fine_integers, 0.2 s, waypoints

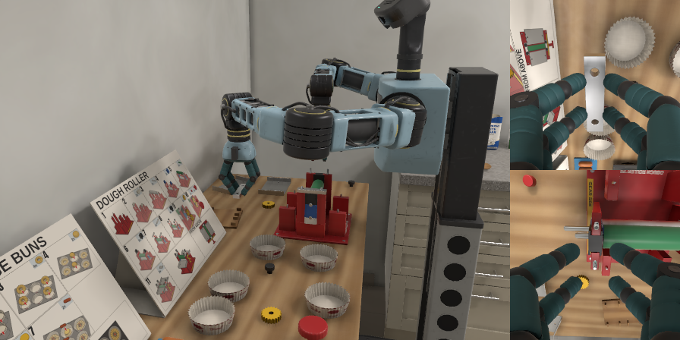R 297 -88 214, 0 -1 -100, -4 100 -1, 26, tips 19 -21 131, 19 21 131, -19 22 131, -19 -21 131. L 469 223 201, 0 1 -100, -100 -2 0, 14, tips 19 15 131, 19 -16 131, -19 -15 131, -19 15 131. Base. Camera 135 1253 612, 26 -91 -32, -96 -27 -2
29689,-8788,21369,-670,31367,-136,2605,1872,-2115,13104,1857,2110,13098,-1857,2151,13144,-1857,-2124,13121,46858,22252,20073,-22446,21908,33,1421,1863,1485,13057,1857,-1556,13066,-1857,-1501,13050,-1857,1540,13055,0,0,0

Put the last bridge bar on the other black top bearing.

29720,-8752,21353,-671,31366,-140,2571,1872,-2077,13109,1857,2121,13093,-1857,2162,13139,-1857,-2196,13119,46892,22276,20059,-22444,21911,49,53,1863,1130,12952,1857,-929,12839,-1857,-878,12817,-1857,835,12851,-132,-49,-57
